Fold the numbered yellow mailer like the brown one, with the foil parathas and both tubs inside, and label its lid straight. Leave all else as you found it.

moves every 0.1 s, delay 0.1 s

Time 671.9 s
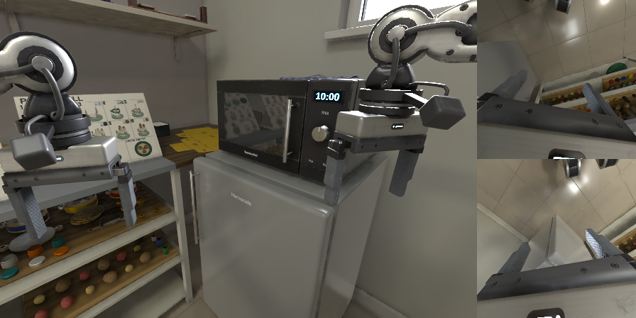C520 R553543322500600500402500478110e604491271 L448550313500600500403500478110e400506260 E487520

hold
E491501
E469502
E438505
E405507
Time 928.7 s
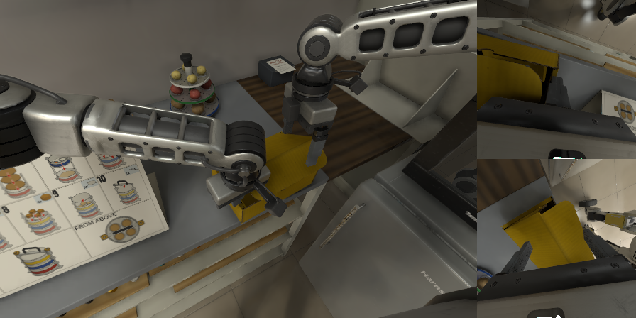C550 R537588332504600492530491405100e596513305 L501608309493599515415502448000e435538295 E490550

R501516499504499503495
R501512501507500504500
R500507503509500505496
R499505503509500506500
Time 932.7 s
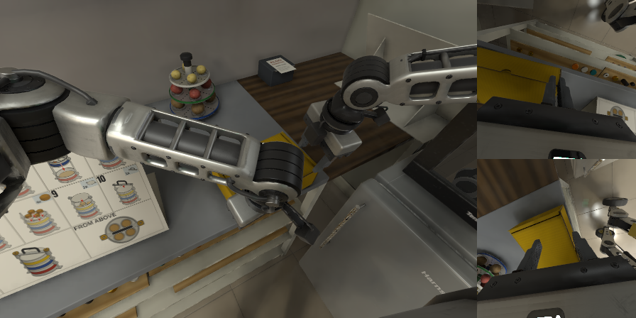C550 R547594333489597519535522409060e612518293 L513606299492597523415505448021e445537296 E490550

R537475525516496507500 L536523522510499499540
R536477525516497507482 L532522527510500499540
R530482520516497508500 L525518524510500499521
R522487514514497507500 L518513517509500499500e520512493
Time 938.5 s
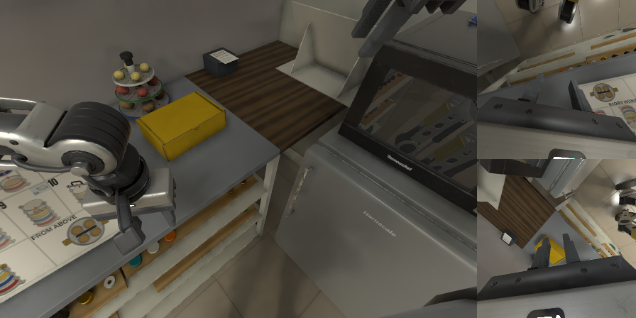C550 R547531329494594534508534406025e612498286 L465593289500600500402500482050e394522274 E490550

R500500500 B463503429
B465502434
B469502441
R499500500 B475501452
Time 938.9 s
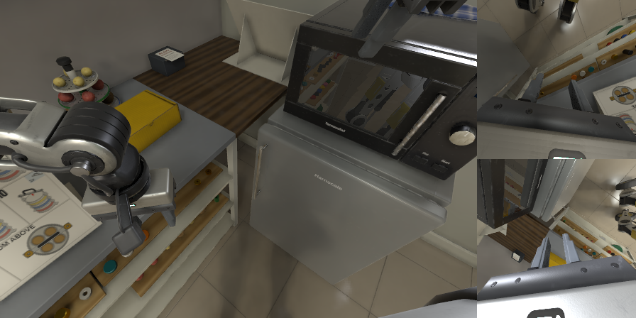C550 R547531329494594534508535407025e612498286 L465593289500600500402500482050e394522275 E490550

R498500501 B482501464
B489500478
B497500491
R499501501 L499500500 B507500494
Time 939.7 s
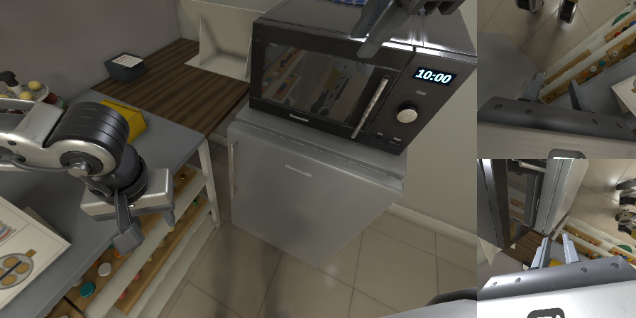C550 R546531329494594534508535407025e613498281 L465593289500600500402500482050e396522272 E490550

B555498450
B561497446
L501500501 B565497443
B566496442
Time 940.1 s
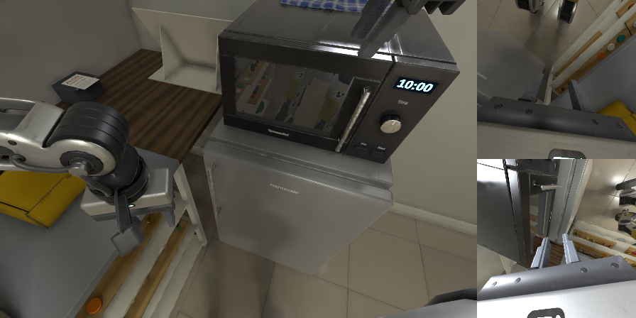C550 R547531329494594534508535407025e613498280 L465593289500600500402500482050e396522269 E490550

R501500500 B564496442
B561497445
B557497449
B550498455
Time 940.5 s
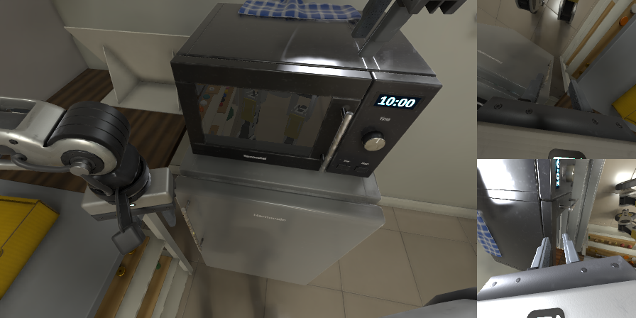C550 R547531329494594534508534406025e613498280 L465593289500600500402500482050e396522270 E490550

R500500500 B541498463
L500500499 B531499472
B521500482
R499499499 B509500492
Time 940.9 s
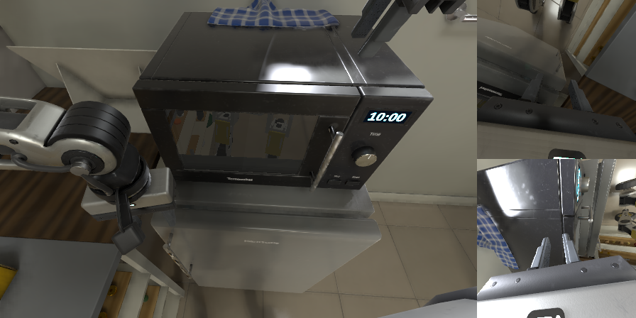C550 R547531329494594534508534406025e613498281 L465593289500600500402500482050e396522273 E490550

L499500498 B502500501
B499500508
B499500515
B500500522
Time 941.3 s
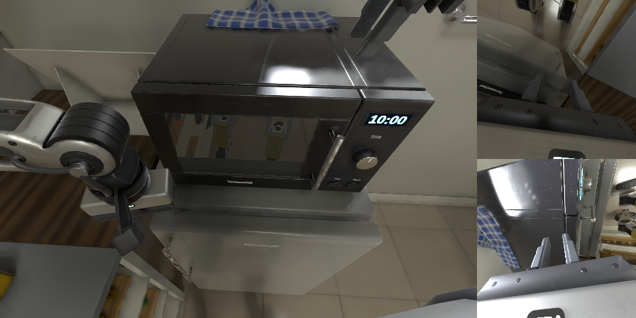C550 R546531329494594534508534406025e614498281 L465593289500600500402500482050e396522276 E490550

R499500500 B500500529
R499500500 B500500535
B500500541
L499500500 B500500547
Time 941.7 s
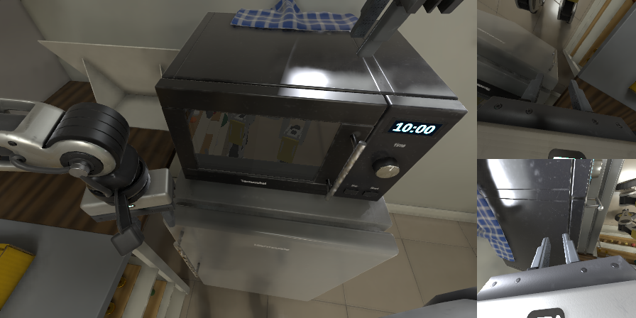C550 R546531329494594534508534406025e614498280 L465593289500600500402500482050e397522277 E490550

B500500552
R499500500 B499500557
B499500562
B499500567
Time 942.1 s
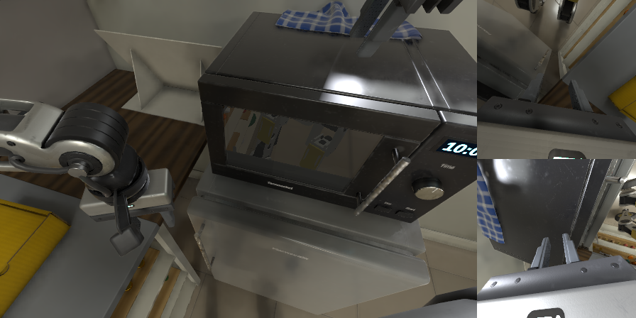C550 R546531329494594534508534406025e615498279 L465593288500600500402500482050e397522277 E490550

B499500571
B499500575
B499500577
B499500580
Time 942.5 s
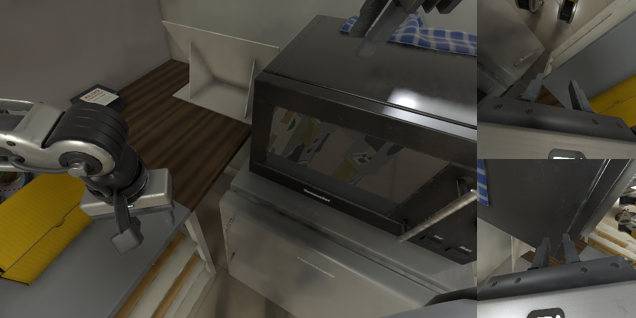C550 R546531329494594534508534406025e615498279 L465593289500600500402500482050e397522278 E490550

B499500582
B499500583
R499500500 B499500584
B499500584
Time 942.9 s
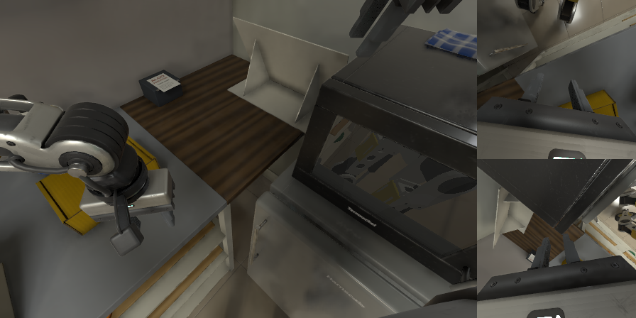C550 R546531329494594534508534406025e615498279 L465593288500600500402500482050e398522278 E490550

B499500584
B499500583
B499500582
B499500580
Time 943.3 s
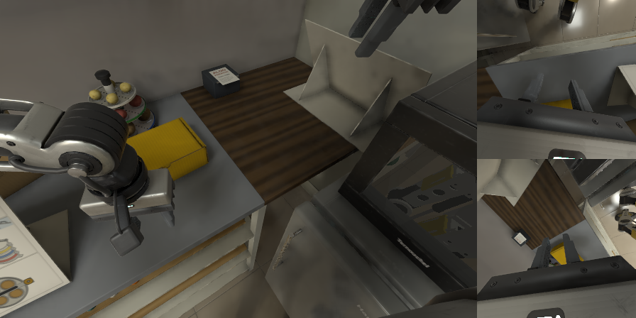C550 R546531329494594534508534406025e615498279 L465593288500600500402500482050e397522278 E490550

B499500577
B499500574
R501500500 B499500571
B499499567
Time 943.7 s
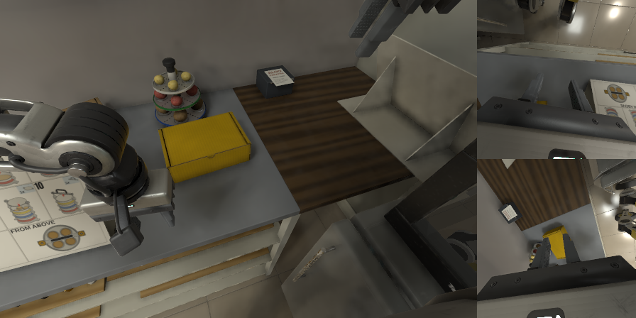C550 R546531329494594534508534406025e615498279 L465593288500600500402500482050e397522278 E490550

B499499562
B499500557
B500500552
B500500547
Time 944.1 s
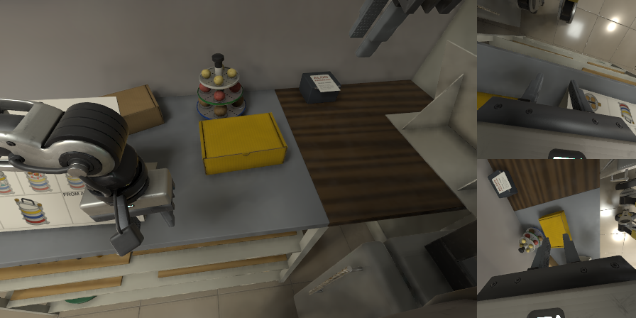C550 R546531329494594534508534406025e614498280 L465593288500600500402500482050e397522277 E490550

R501500500 B499500541
B499500535
B500500529
B500500522
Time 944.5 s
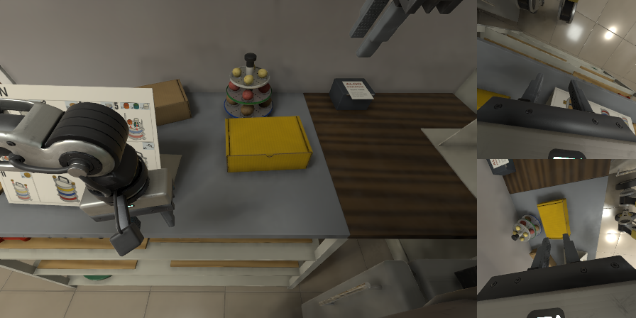C550 R546531329494594534508534406025e614498281 L465593289500600500402500482050e396522276 E490550

B500500515
R501500499 L501499500 B500500508
hold
hold
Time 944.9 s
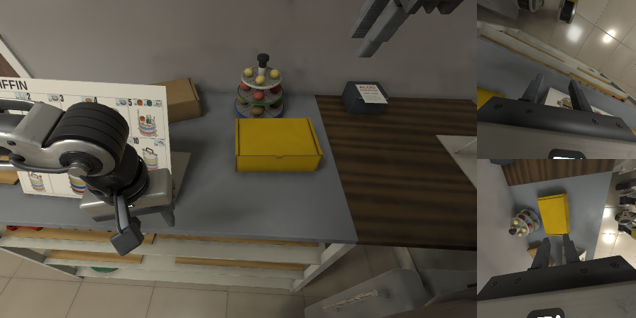C550 R546531329494594534508534406025e614498282 L465593289500600500402500482050e396522275 E490550

hold
hold
R508507510503502498500
R516515521506504497500
R522522530507504497500
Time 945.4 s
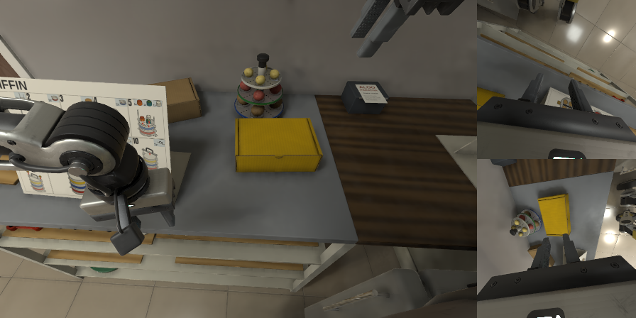C550 R548532331495593536508536407025e614499282 L465593289500600500402500482050e396522275 E490550

R526525534507504496500
R528526536507505496500
R528525537507505496500
R528526537508504496500
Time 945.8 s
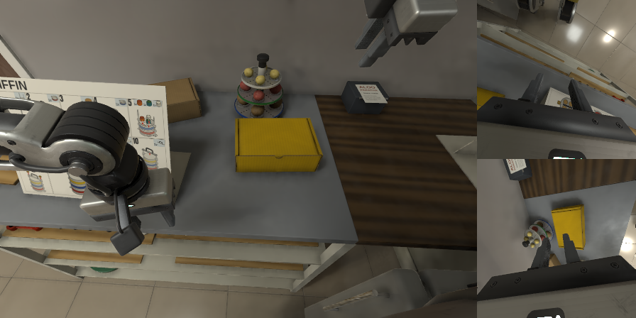C550 R558542345503589545504545411025e617505282 L465593289500600500402500482050e396522275 E490550

R528526537508504496500e502509501
R528526537508505496500
R527525538508505496500
R527526537507504496500
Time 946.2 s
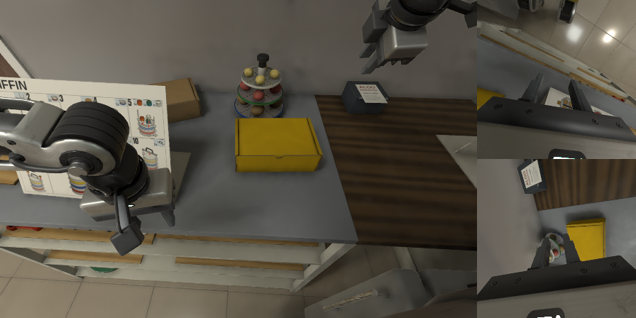C550 R570554361511583554501554416025e618510283 L465593289500600500402500482050e396522275 E490550

R527526537507504497500
R528526537508504497500
R528526537508505496500
R529527534508505496500e491507513
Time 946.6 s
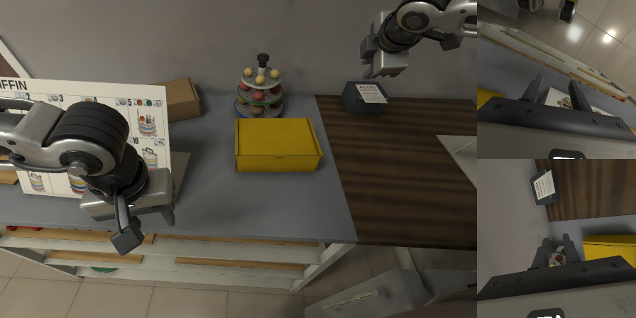C550 R582565377519577561499563422025e616514286 L465593289500600500402500482050e396522275 E490550

R530529531508504496500
R533531526508504496500
R535533521507505497500
R536534516507505497500
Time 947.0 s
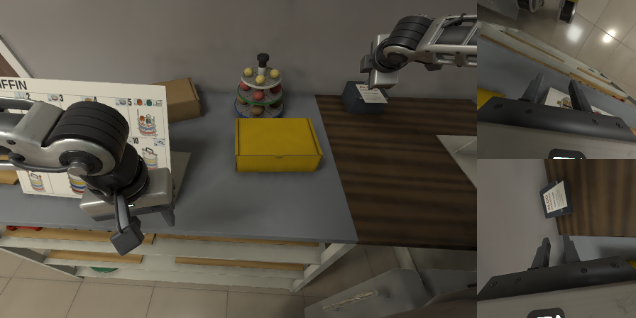C550 R596578390528568568498571430025e613519292 L465593289500600500402500482050e396522275 E490550

R536535512508504496500
R537536510508504496500
R536535510507504497500
R529528508506504498500
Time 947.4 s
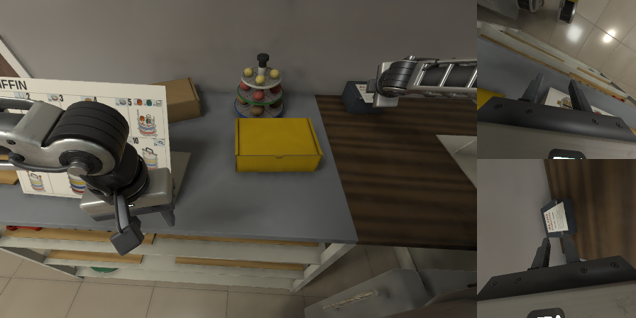C550 R612593396536559573498578438025e611528295 L465593289500600500402500482050e396522275 E490550

R521520505504503499500e492513506
R510510503
hold
hold
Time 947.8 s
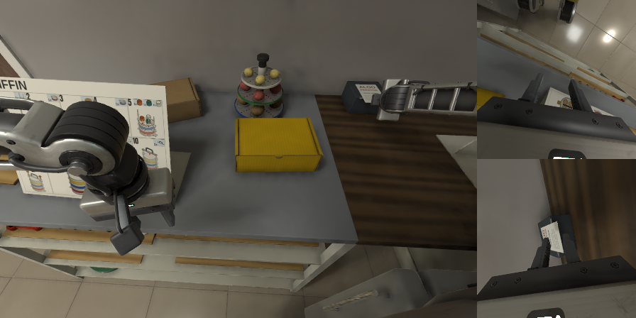C550 R622602398540553574498582442025e607534297 L465593289500600500402500482050e396522275 E490550

R500500500
R500501502
R501509512
R501515521
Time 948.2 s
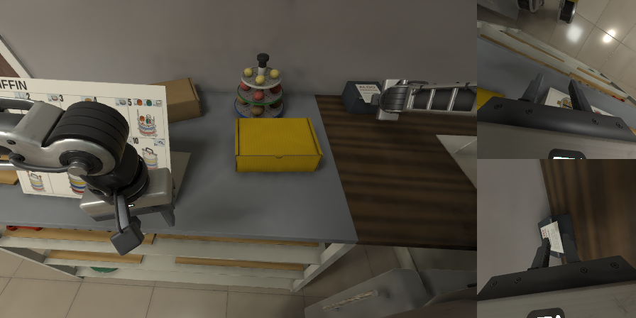C550 R622603399540553574498582443025e607534298 L465593289500600500402500482050e396522275 E490550

R500512522
R500505517
R501500512
R500500509500501499492
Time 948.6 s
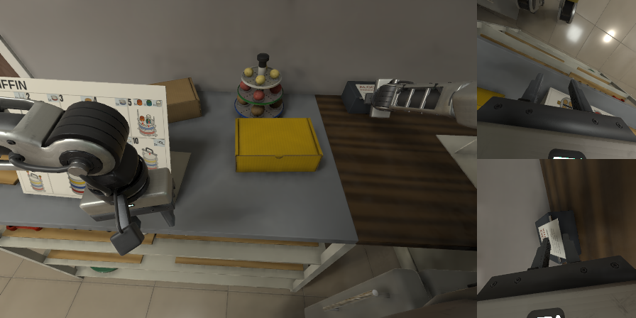C550 R622607408540554574497582442025e597541304 L465593289500600500402500482050e396522275 E490550

R500499505
R500499501500500500479
R501497499
R500502497
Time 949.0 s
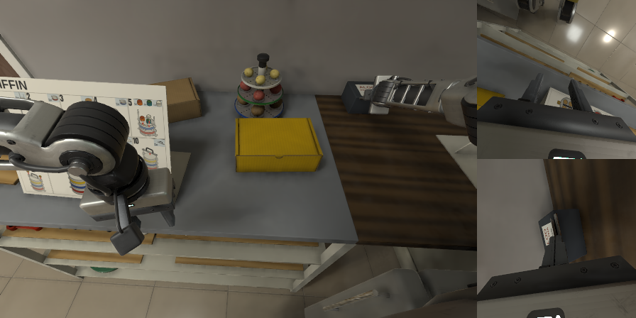C550 R622606410541553575498582443000e593542306 L465593289500600500402500482050e396522275 E490550

R500501497
R500500497
hold
hold
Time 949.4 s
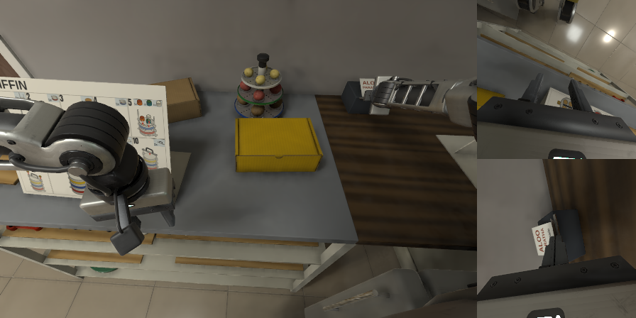C550 R622606409541553574498582443000e594542305 L465593289500600500402500482050e396522275 E490550

hold
R500485498
R498469495
R494456492
